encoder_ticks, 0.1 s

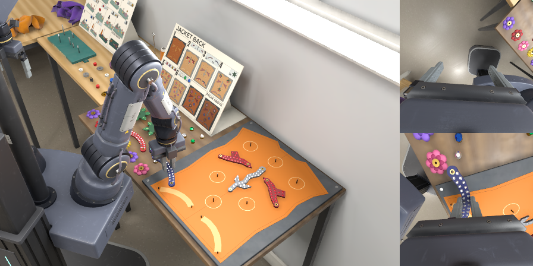R joints 33 3 2 143 -37 29 -43, 227 -320 70, 1 1 -100, 69 -72 0, 19. L joints -22 -4 -24 110 -22 74 5, 339 300 259, 0 0 -100, 0 -100 0, 110. Torso joints 502. Base. Camera -644 -695 1086, 71 21 -68, 29 -96 0
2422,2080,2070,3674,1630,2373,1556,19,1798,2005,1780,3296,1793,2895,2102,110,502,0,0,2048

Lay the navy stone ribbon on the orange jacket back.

2511,2040,1992,3666,1685,2360,1354,0,1797,2005,1780,3297,1792,2895,2102,110,502,0,0,2048
